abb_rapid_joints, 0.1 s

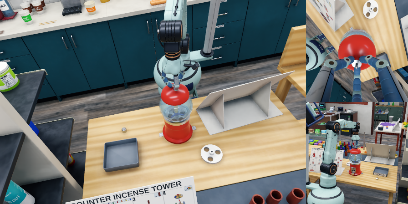R joints 19 0 93 4 77 41, 395 -124 331, -1 0 -100, 50 -87 -1, 16, tips 0 -16 146, 14 7 146, -15 9 146. Torso joints 143. Base. Camera 1082 -255 939, -71 3 -70, 16 98 -12
MoveAbsJ [18.9,-0.2,93.1,3.6,76.9,40.8], vmax, fine, tool0;
g_MoveTo 16.5;
Set_thumb [0.0,-15.9,146.2];
Set_index [13.9,7.5,145.9];
Set_middle [-14.5,8.7,145.9];
Set_torso [142.7];
Set_base [0.0,0.0,0.0];

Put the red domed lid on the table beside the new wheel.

MoveAbsJ [19.2,-0.4,90.6,3.6,79.6,40.7], vmax, fine, tool0;
g_MoveTo 1.5;
Set_thumb [0.0,5.4,134.2];
Set_index [-10.9,-6.7,128.7];
Set_middle [10.6,-6.2,128.6];
Set_base [0.0,-0.2,0.0];
